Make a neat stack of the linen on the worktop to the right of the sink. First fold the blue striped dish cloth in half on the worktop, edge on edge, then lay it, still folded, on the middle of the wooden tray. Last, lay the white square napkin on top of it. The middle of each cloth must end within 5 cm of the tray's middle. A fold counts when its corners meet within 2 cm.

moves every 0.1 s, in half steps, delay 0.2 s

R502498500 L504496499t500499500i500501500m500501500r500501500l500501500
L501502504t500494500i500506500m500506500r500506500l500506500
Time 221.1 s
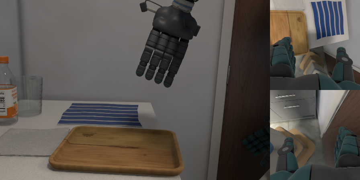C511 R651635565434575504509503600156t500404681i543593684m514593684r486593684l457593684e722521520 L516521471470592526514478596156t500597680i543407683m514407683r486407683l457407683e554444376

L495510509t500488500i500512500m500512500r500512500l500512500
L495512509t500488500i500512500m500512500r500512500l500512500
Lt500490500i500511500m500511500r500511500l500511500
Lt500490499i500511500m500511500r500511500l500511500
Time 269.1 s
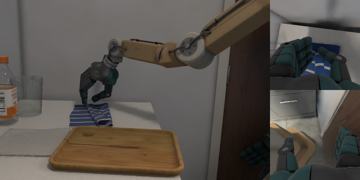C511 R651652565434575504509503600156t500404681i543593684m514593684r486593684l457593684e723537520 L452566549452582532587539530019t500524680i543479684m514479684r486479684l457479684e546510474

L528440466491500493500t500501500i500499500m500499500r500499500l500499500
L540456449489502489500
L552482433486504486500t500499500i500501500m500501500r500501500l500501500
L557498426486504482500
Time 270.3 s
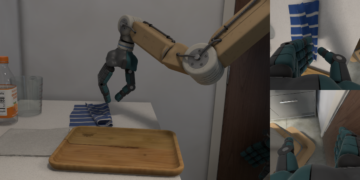C511 R651652565434575504509503600156t500404681i543593684m514593684r486593684l457593684e722537520 L482558510481598506597518517017t500523680i543480684m514480684r486480684l457480684e549518449

L530506466488502487500t500497499i500502499m500502499r500502499l500502499
L516502484t500494498i500503499m500503499r500503499l500503499
Lt500502501i500499500m500499500r500499500l500499500
Lt500499500i500500501m500500501r500500501l500500501
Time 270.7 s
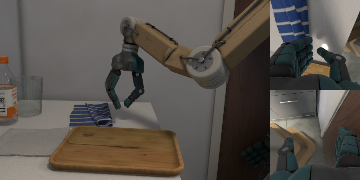C511 R651652565434575504509503600156t500404681i543593684m514593684r486593684l457593684e722537520 L489560502489599499598511514012t500520679i543482683m514482683r486482683l457482683e550519446

Lt500503502i500499501m500499501r500499501l500499501
L504498499500500498500
L508510501501500496500t500502501
L510522501501500492500t500502500
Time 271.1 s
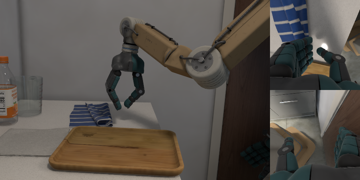C511 R651652565434575504509503600156t500404681i543593684m514593684r486593684l457593684e722537520 L489560502490599498598510514014t500521680i543481684m514481684r486481684l457481684e550519446

L512538500502500488500
L510544501502500486500t500501500
L498536498
L483522496502500498500
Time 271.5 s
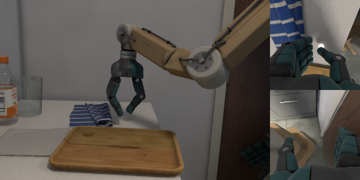C511 R651652565434575504509503600156t500404681i543593684m514593684r486593684l457593684e722537520 L491569502499600500599501515015t500522680i543481684m514481684r486481684l457481684e550519447

L473508495
L469500494
L469496494
L469496494
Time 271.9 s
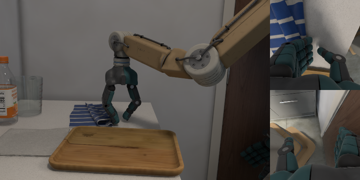C511 R651652565434575504509503600156t500404681i543593684m514593684r486593684l457593684e722537520 L485573501501600500599499515015t500522680i543481684m514481684r486481684l457481684e547517448

L469496494
L469496496
L469496496
L469496494
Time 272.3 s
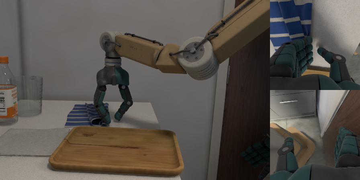C511 R651652565434575504509503600156t500404681i543593684m514593684r486593684l457593684e722537520 L477573500501600500599499514015t500522680i543481684m514481684r486481684l457481684e543512451

L469496494
L471496494
L477496495
L488496498i500499500
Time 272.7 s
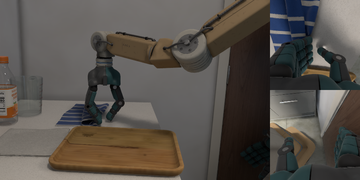C511 R651652565434575504509503600156t500404681i543593684m514593684r486593684l457593684e722537520 L470573499501600500599499515015t500522680i543481684m514481684r486481684l457481684e539507454

L496496501
hold
hold
hold
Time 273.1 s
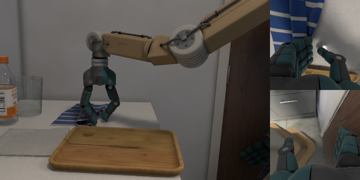C511 R651652565434575504509503600156t500404681i543593684m514593684r486593684l457593684e722537520 L468573499500600500599500515015t500522680i543481684m514481684r486481684l457481684e538506455

hold
L508482499499500504500
L514466502499500506500
L517450508500502512500
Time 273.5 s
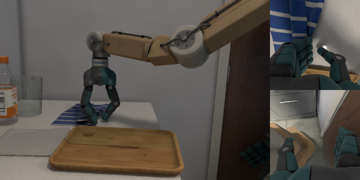C511 R651652565434575504509503600156t500404681i543593684m514593684r486593684l457593684e722537520 L468572499499600500599501515015t500522680i543481684m514481684r486481684l457481684e539507454

L514446516500504514500t500502500i500497500m500497500r500497500l500497500
L500458534502508516500
L484476550502514516500t500503500
L477486559502516516500t500503500i500498500m500498500r500498500l500498500
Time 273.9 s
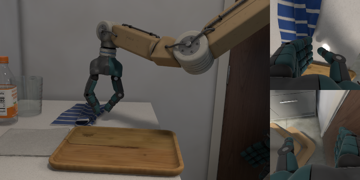C511 R651652565434575504509503600156t500404681i543593684m514593684r486593684l457593684e722537520 L470562503488599501599512511018t500523680i543479684m514479684r486479684l457479684e541510452

L475490560502516518500t500503500i500498500m500498500r500498500l500498500
L475492560502516518500t500503500i500497500m500497500r500497500l500497500
L477492553500514516500
L483492542500512514500t500503500i500498500m500498500r500498500l500498500
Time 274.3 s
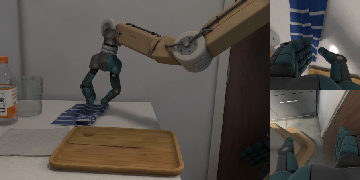C511 R651652566434575504509503600156t500404681i543593684m514593684r486593684l457593684e722537520 L463561516477597505597523499023t500526680i543477684m514477684r486477684l457477684e542509461

L491494527501508510500t500502500
L496494513
hold
hold
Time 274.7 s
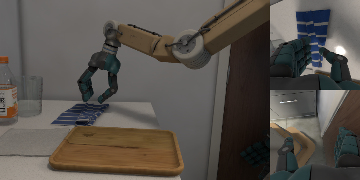C511 R651652565434575504509503600156t500404681i543593684m514593684r486593684l457593684e723537520 L460560523471595506595530493027t500528680i543475684m514475684r486475684l457475684e542508466

hold
L502504500
L500514500
L496526501
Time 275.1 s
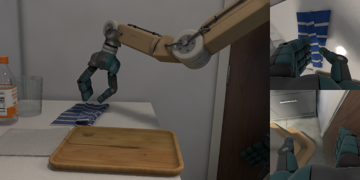C511 R651652565434575504509503600156t500404681i543593684m514593684r486593684l457593684e723537520 L460561523470595506595530494027t500528680i543475684m514475684r486475684l457475684e542508466

L494530501
L496524499
L498512498
L502502500
